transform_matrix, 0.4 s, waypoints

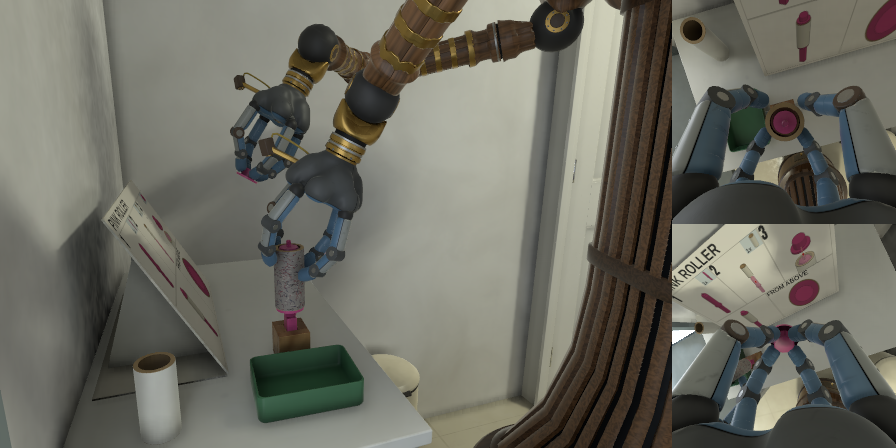R 829 43 297, 49 18 -86, -70 -51 -50, 23, tips 0 -21 178, 21 0 177, 0 22 178, -22 0 178. L 741 258 178, 45 1 -89, 65 -69 32, 60, tips 0 39 179, 41 0 179, 0 -40 179, -40 0 179. Camera 698 944 394, -4 -97 -23, -100 4 0
right matrix: 0.525 -0.699 0.486 0.829 -0.843 -0.508 0.179 0.043 0.121 -0.503 -0.855 0.297; gripper: 0.023; thumb: 0.000 -0.021 0.178; index: 0.021 0.000 0.177; middle: 0.000 0.022 0.178; ring: -0.022 0.000 0.178
left matrix: 0.613 0.647 0.454 0.741 0.723 -0.690 0.007 0.258 0.318 0.324 -0.891 0.178; gripper: 0.060; thumb: 0.000 0.039 0.179; index: 0.041 0.000 0.179; middle: 0.000 -0.040 0.179; ring: -0.040 0.000 0.179

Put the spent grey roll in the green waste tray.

right matrix: 0.525 -0.699 0.486 0.828 -0.842 -0.508 0.180 0.043 0.121 -0.504 -0.855 0.298; gripper: 0.008; thumb: 0.000 -0.012 0.173; index: 0.011 0.000 0.172; middle: -0.001 0.008 0.171; ring: -0.009 0.000 0.171
left gripper: 0.032; thumb: 0.000 0.030 0.178; index: 0.032 0.000 0.178; middle: 0.000 -0.029 0.177; ring: -0.030 0.000 0.177
